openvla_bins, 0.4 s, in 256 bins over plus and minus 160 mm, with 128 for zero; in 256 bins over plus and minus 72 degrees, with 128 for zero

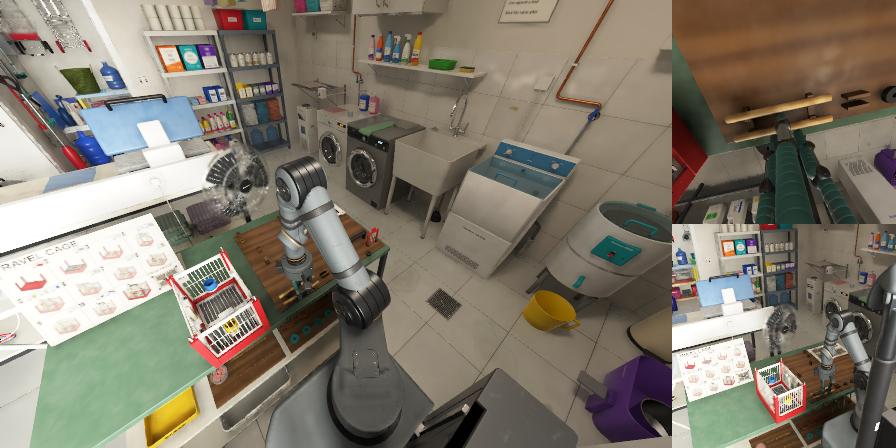R -128 260 861, 0 75 66, 36 -61 70, 30. Base. Camera 798, 0 -75 -66

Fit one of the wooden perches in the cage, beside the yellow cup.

128 131 131 128 128 128 59 128 128 128
